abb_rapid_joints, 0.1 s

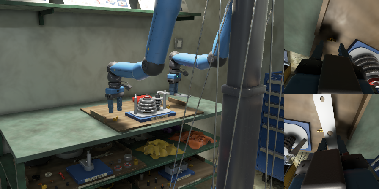R joints -2 14 80 0 -93 -19, 522 -203 111, 1 0 -100, 35 -94 0, 35. L joints 3 10 77 0 -88 12, 496 234 73, -1 -1 -100, 26 -97 1, 52. Torso joints 833. Base. Camera -764 936 483, 80 -56 -22, -57 -82 1
T_ROB_R: MoveAbsJ [-1.7,13.6,79.7,-0.1,-92.7,-18.9], vmax, fine, tool0;
T_ROB_R: g_MoveTo 35.3;
T_ROB_L: MoveAbsJ [2.7,10.5,77.0,0.5,-87.9,12.3], vmax, fine, tool0;
T_ROB_L: g_MoveTo 51.7;
Set_torso [833.0];
Set_base [0.0,0.0,0.0];

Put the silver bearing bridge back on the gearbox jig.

T_ROB_R: MoveAbsJ [-5.7,13.0,87.4,0.3,-100.2,-24.7], vmax, fine, tool0;
T_ROB_R: g_MoveTo 0.0;
T_ROB_L: MoveAbsJ [2.8,10.7,74.6,0.3,-85.2,12.2], vmax, fine, tool0;
Set_base [0.1,0.0,0.0];
